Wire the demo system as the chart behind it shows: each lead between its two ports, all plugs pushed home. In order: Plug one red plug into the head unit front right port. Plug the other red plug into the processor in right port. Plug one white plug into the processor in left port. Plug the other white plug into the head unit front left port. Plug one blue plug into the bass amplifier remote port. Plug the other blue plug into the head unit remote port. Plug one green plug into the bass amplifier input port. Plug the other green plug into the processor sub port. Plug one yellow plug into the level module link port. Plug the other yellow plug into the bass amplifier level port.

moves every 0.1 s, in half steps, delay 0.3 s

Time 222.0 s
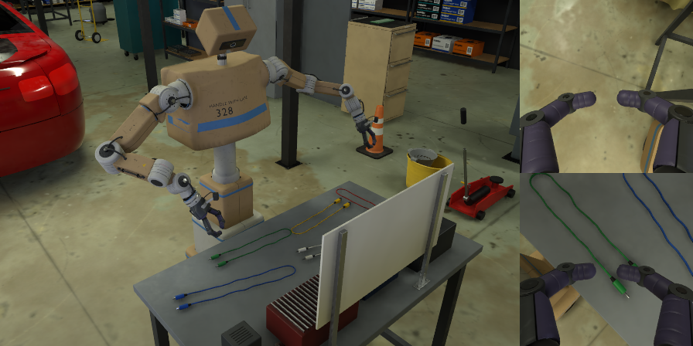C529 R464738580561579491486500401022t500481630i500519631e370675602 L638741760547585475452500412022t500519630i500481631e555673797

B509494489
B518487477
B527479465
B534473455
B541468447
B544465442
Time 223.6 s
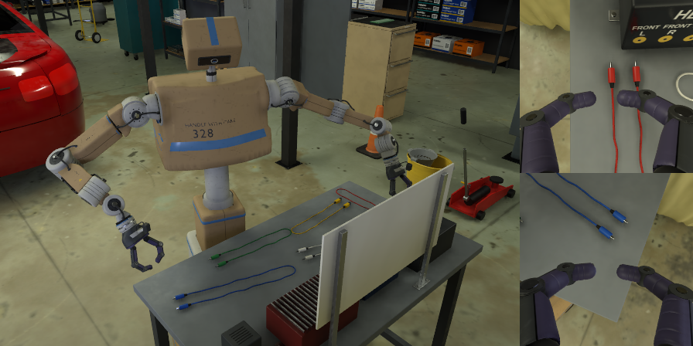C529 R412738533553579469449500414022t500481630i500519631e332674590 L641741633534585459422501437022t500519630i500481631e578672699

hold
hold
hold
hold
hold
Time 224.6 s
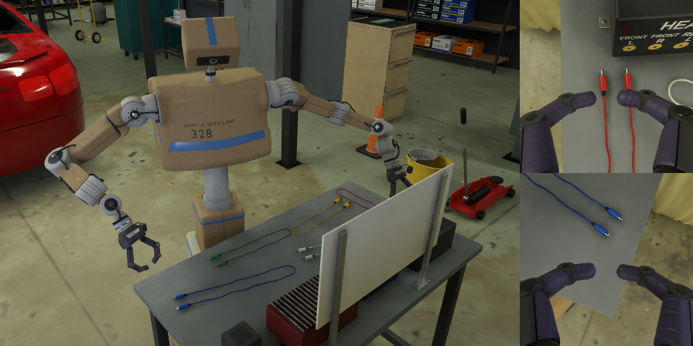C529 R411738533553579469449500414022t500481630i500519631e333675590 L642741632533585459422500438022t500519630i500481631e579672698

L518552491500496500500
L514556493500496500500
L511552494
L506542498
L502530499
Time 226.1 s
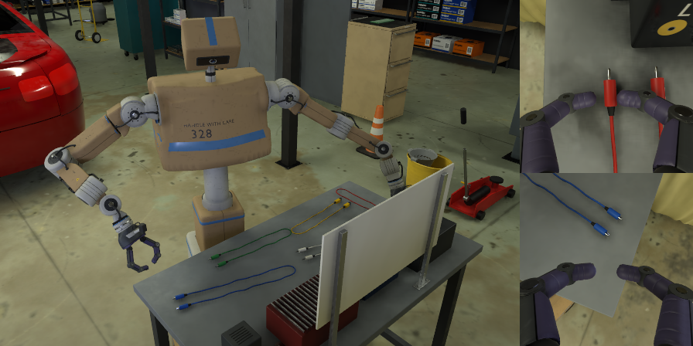C529 R411738533553579469449500414022t500481630i500519631e333675590 L648763631534585460424500435021t500519630i500482630e580681683

Lt500497501i500504501
L498498501i500504501
Lt500502500i500500501
Lt500496496i500509494
Lt500490492i500518487
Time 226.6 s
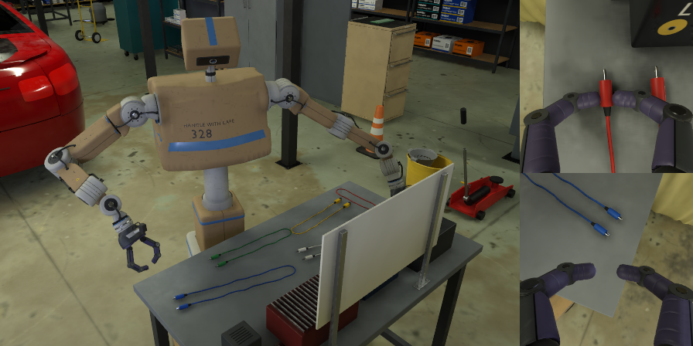C529 R411738533553579469449500414022t500481630i500519631e333675590 L648763631534585460424500435010t500514630i500487631e580681683

Lt500485490i500523483
Lt500489494i500518489
L498490501t500491496i500514493
L498476501t500493497i500511495
L498458501
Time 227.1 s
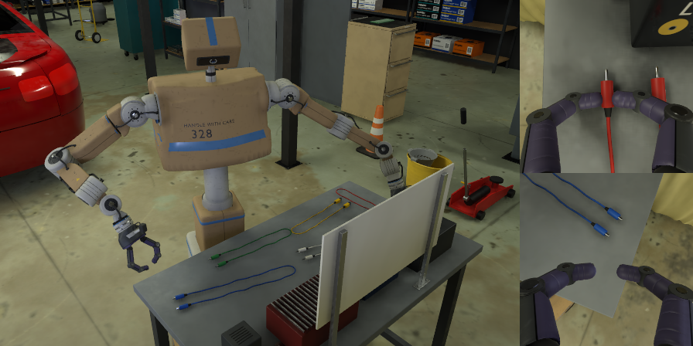C529 R411738533553579469449500414022t500481630i500519631e333675590 L648763631534585460424500435008t500514628i500489629e580681683

L497442503
L485428495
L465422480t500493496i500512493
L441438466t500491495i500515491
L417464453t500489494i500517489e469536513
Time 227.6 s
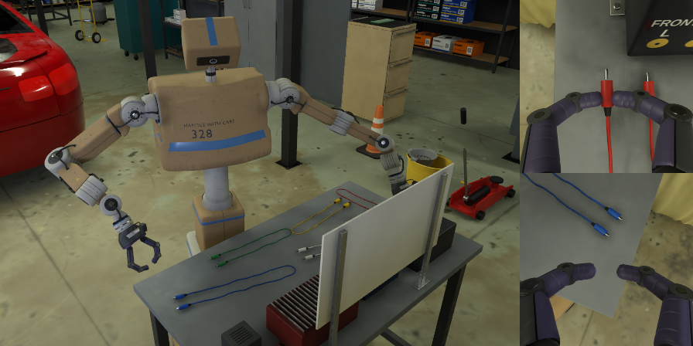C529 R411738533553579469449500414022t500481630i500519631e333675590 L647752630534585460424500435008t500513629i500489630e580677689

L415500447t500488493i500520487e461558493
L433530449500502500500t500486491i500522484e467554480
L458548460t500487492i500521485
L486548478t500490494i500516489
L499534490t500493496i500513492
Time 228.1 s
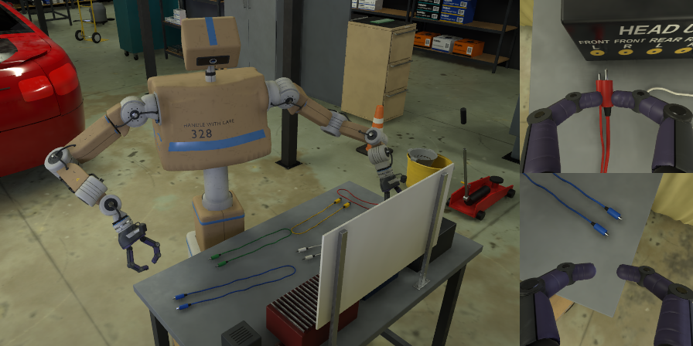C529 R411738533553579469449500414022t500481630i500519631e333675590 L630747619535585460424501435008t500513629i500489630e573685691

L501514497t500491495i500515491
Lt500492495i500514491
Lt500494496i500511493
hold
L503496497t500494497
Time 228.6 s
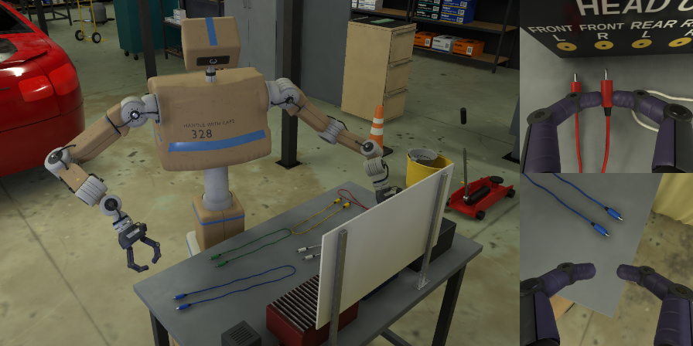C529 R411738533553579469449500414022t500481630i500519631e333675590 L629755615534585460423500436008t500513629i500489630e571688688

L513496489501500502500
L519494483
L517494483
L512496487502500499500
L507496491
L506496494
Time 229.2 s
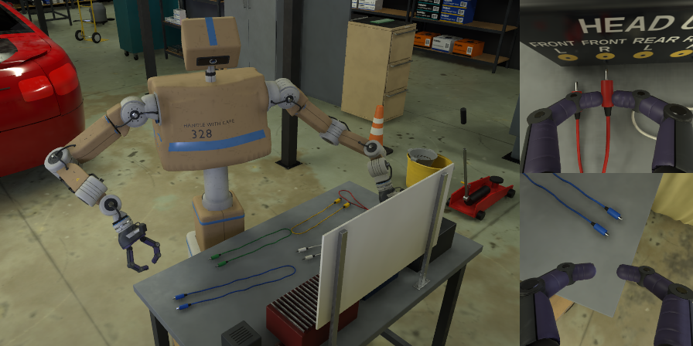C529 R411738532553579469449500414022t500481630i500519631e333675590 L632755612533585460423500436008t500514629i500489630e574688684

L504496492
L504496494
hold
Lt500492496i500514492
Lt500490494i500516489
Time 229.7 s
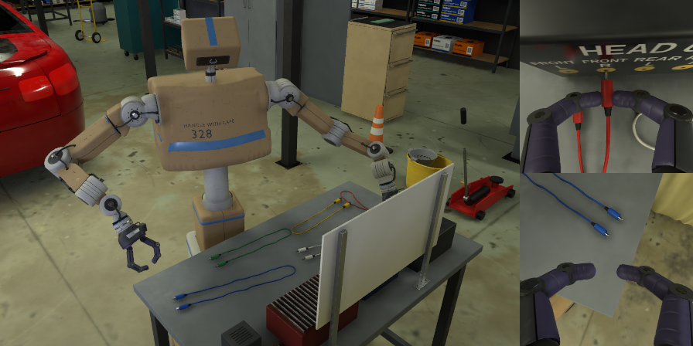C529 R411738533553579469449500414022t500481630i500519631e333675590 L634755610533586461423501436008t500514629i500489630e575687680

Lt500488493i500518487
L501496497t500486491i500522484
L504496494t500485490i500524482
L507494491
L511492488t500483490i500525482
L511492488
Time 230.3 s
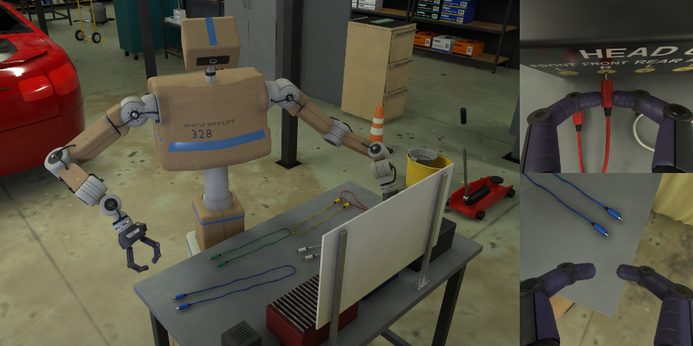C529 R411738533553579469449500414022t500481630i500519631e333675590 L634755610533586461423501436008t500513629i500489630e575687680

L512492485
L512492485
L512492485
L504494494
L499496503
